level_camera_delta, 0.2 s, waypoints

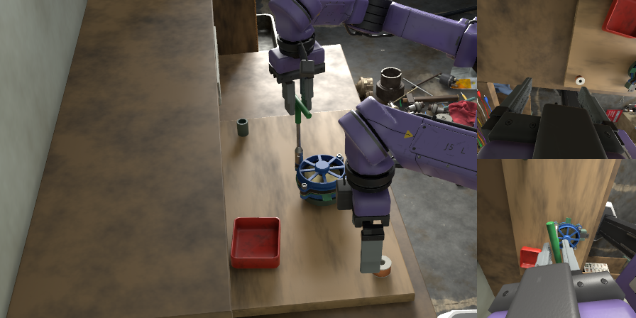R 61 766 1132, 0 100 0, 94 0 33, 24. L 140 776 764, 0 100 0, 2 0 100, 94. Base. Camera 982, -5 62 78, 100 7 0

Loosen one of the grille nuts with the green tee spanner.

R500472500500513500500 L500500500 B500500500
